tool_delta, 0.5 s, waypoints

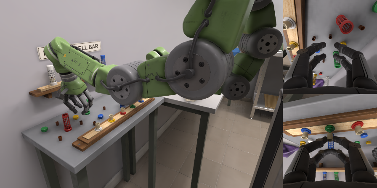R -55 318 740, -47 79 40, -65 0 -76, 8, tips 18 -11 145, 18 13 146, -18 5 142, -18 -4 142. L -255 322 628, 7 97 23, -96 0 27, 21, tips 19 18 146, 18 -18 146, -18 -18 146, -18 18 146. Base. Camera 1191, 0 38 92, 100 1 0

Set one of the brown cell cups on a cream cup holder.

R501500501500500500492t500535475i500450458m500461466r500539465 L508499541501500504501t500500500i500500500m500500500r500500500 B500500500
